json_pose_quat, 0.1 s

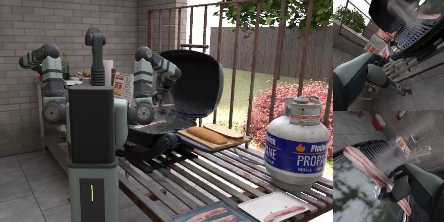R 426 -277 357, 0 0 -100, 77 64 0, 19, tips 14 17 91, 14 60 91, 5 37 54, -8 36 48. L 443 302 441, 14 -11 -98, -75 64 -18, 81, tips 13 10 103, 18 -89 104, 3 -89 105, -11 -90 102. Base. Camera -1403 -268 772, 97 -3 -24, -3 -100 2
{"right": {"position": [0.426, -0.277, 0.357], "rotation": [0.000, 0.427, 0.904, -0.001], "gripper": 0.019, "thumb": [0.014, 0.017, 0.091], "index": [0.014, 0.060, 0.091], "middle": [0.005, 0.037, 0.054], "ring": [-0.008, 0.036, 0.048]}, "left": {"position": [0.443, 0.302, 0.441], "rotation": [0.041, -0.419, 0.903, -0.081], "gripper": 0.081, "thumb": [0.013, 0.010, 0.103], "index": [0.018, -0.089, 0.104], "middle": [0.003, -0.089, 0.105], "ring": [-0.011, -0.090, 0.102]}, "base": [0.000, 0.000, 0.000]}

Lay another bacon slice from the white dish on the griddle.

{"right": {"position": [0.425, -0.277, 0.346], "gripper": 0.004, "thumb": [0.014, 0.022, 0.090], "index": [0.015, 0.056, 0.090], "ring": [-0.008, 0.035, 0.049]}, "left": {"position": [0.443, 0.301, 0.441]}}
